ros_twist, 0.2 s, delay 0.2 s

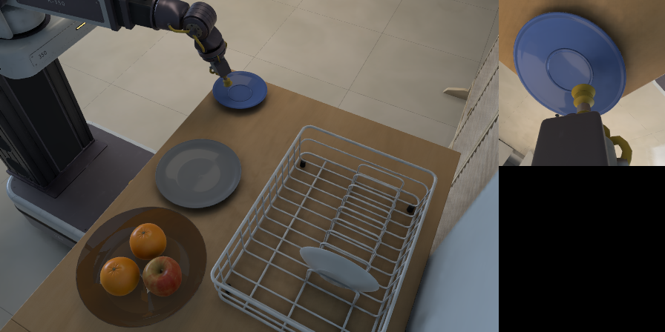R 626 133 49, 29 11 -95, -55 -79 -26, 0. Camera 1085 -587 809, -29 53 -80, 88 48 0

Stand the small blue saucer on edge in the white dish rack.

twist: {linear: {x: 0.019, y: -0.001, z: -0.059}, angular: {x: 0.05, y: 0.37, z: 0.07}}
gripper: {position: 0.000}
